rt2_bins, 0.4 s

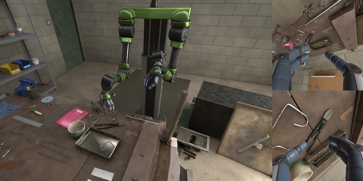R 631 -173 938, 44 33 -84, 28 84 47, 51, tips 0 -34 146, 12 34 146, -12 33 146. L 486 85 1129, 52 -36 -77, 64 77 8, 36, tips 0 27 146, 12 -26 147, -12 -26 147. Camera 1288 271 1628, -79 -27 -55, -32 95 0

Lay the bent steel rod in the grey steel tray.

0 111 130 129 74 177 213 151 128 128 128 128 128 128 128 128 128 128 128 128 128 128 128 181 128 128 128 128 128 128 128 128 128
